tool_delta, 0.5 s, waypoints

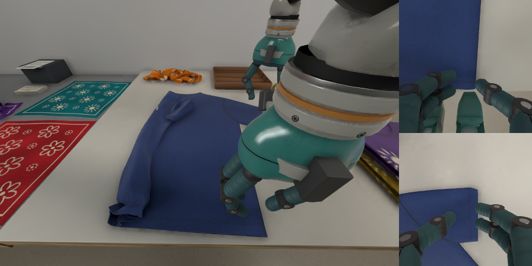R 174 197 375, 0 100 0, 83 0 -56, 25, tips 0 -22 146, 12 21 147, -12 20 147. L 80 202 83, 0 100 0, 100 0 -8, 25, tips 0 22 145, 12 -21 147, -12 -21 147. Base. Head 0 42. Camera 1049, 0 67 74, 100 0 0

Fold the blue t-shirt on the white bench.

R501497530496500500499t500500500i500501500m500500500 L497495529503500500499t500500500i500500500m500499500 B500500500 E499500
